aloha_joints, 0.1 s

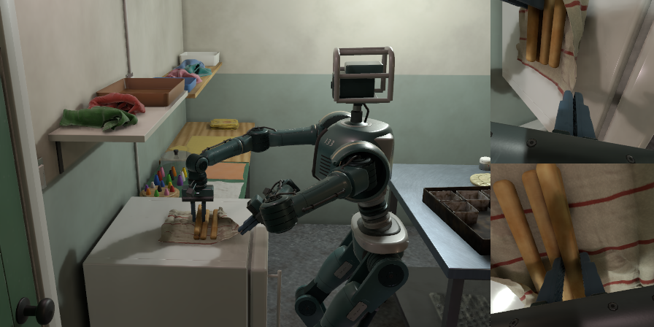R joints 86 1 -93 51 89 -85 -44, 567 1 33, 0 0 -100, 100 7 0, 23. L joints 80 41 -105 140 23 -91 13, 402 123 50, 72 -1 -70, -70 1 -72, 2. Torso joints 368. Base. Camera 320 1575 773, 5 -95 -32, -100 -5 0
[1.395, 0.723, -1.841, 2.437, 0.404, -1.590, 0.220, 0.02, 1.498, 0.018, -1.630, 0.885, 1.552, -1.478, -0.772, 0.21, 0.368, 0.000, 0.000, 0.000]

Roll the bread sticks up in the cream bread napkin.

[1.395, 0.723, -1.841, 2.437, 0.403, -1.590, 0.220, 0.01, 1.498, 0.018, -1.630, 0.885, 1.552, -1.478, -0.772, 0.21, 0.368, 0.000, 0.000, 0.000]
